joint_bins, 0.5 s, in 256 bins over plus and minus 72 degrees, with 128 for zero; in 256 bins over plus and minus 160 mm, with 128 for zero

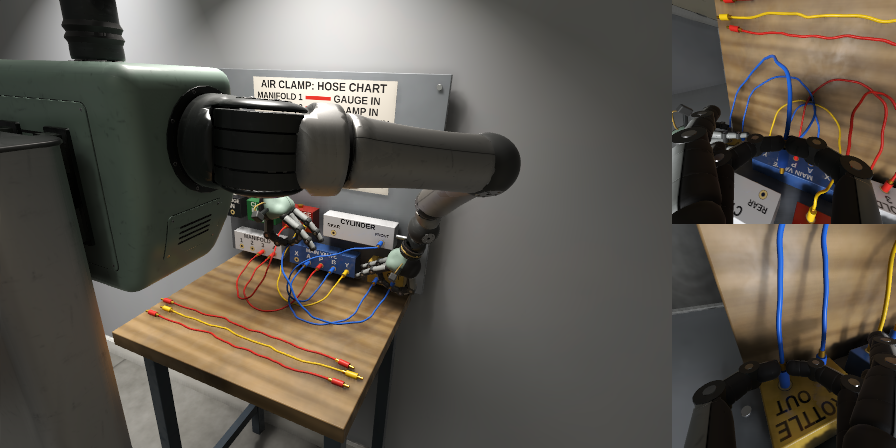R joints 84 49 -116 81 -40 12 37, 601 -280 49, 16 34 -92, -1 94 35, 4, tips 0 -13 129, 23 94 136, 0 9 130, -23 95 135. L joints 95 22 -103 114 -58 -5 92, 451 -46 197, 8 -34 -94, 0 94 -34, 0, tips 0 11 129, 23 -78 145, 0 -7 131, -23 -77 145. Torso joints 868. Base. Camera -295 -495 604, 85 37 -37, 41 -91 3

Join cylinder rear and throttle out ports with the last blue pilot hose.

130 130 128 130 127 128 128 33 128 128 127 128 132 126 128 130 128 128 130 126 128 120 129 124 127 127 132 0 128 128 128 128 128 128 128 128 128 128 128 128 126 128 128 128
